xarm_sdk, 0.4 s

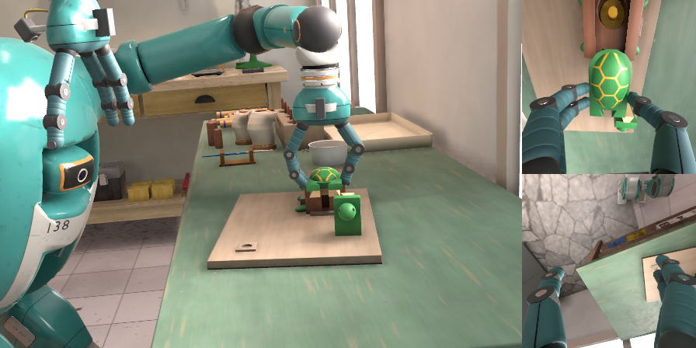R 357 -256 1019, 0 0 -100, 0 100 0, 126, tips 0 -75 146, 12 74 147, -12 74 147. L 575 63 872, -1 0 -100, 99 17 -1, 50, tips 0 33 145, 12 -33 146, -12 -34 146. Base. Camera 779 -933 1122, -29 93 -23, 96 28 -8
right.set_servo_cartesian([357.4, -255.7, 1019.5, 179.9, 0.0, 180.0])
right.set_gripper_position(850)
right.move_thumb(0.0, -74.9, 145.6)
right.move_index(11.5, 73.6, 146.7)
right.move_middle(-11.5, 73.6, 146.7)
left.set_servo_cartesian([575.5, 63.4, 871.9, -179.6, -0.2, 99.9])
left.set_gripper_position(336)
left.move_thumb(0.0, 33.5, 145.0)
left.move_index(11.5, -33.4, 146.3)
left.move_middle(-11.5, -33.6, 146.4)
base.move(0.0, 0.0, 0.0)

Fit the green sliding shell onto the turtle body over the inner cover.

right.set_servo_cartesian([357.4, -255.7, 1019.4, 179.9, 0.0, 180.0])
left.set_servo_cartesian([571.4, 74.3, 866.5, -179.3, -1.3, 99.9])
left.set_gripper_position(236)
left.move_thumb(0.0, 11.2, 139.0)
left.move_index(11.5, -15.5, 142.3)
left.move_middle(-11.5, -15.6, 142.5)
